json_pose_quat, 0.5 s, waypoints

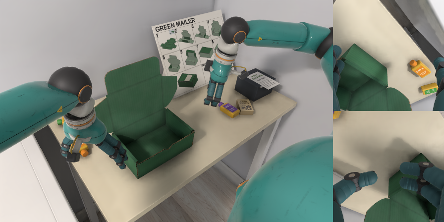R 476 -218 141, 14 9 -99, -69 72 -3, 29, tips 0 -23 132, 12 22 133, -12 22 134. L 479 187 143, 15 -8 -99, 71 70 5, 126, tips 0 75 146, 12 -74 147, -12 -74 146. Base. Camera 62 297 617, 60 -49 -64, -62 -78 2
{"right": {"position": [0.476, -0.218, 0.141], "rotation": [0.082, -0.373, 0.924, 0.015], "gripper": 0.029, "thumb": [0.000, -0.023, 0.132], "index": [0.012, 0.022, 0.133], "middle": [-0.012, 0.022, 0.134]}, "left": {"position": [0.479, 0.187, 0.143], "rotation": [0.084, 0.388, 0.918, -0.006], "gripper": 0.126, "thumb": [0.000, 0.075, 0.146], "index": [0.012, -0.074, 0.147], "middle": [-0.012, -0.074, 0.146]}, "base": [0.000, 0.000, 0.000]}

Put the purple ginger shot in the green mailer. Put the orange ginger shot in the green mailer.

{"right": {"gripper": 0.126, "thumb": [0.000, -0.075, 0.146], "index": [0.012, 0.074, 0.147], "middle": [-0.012, 0.074, 0.147]}, "left": {"position": [0.479, 0.187, 0.142], "middle": [-0.012, -0.074, 0.147]}}
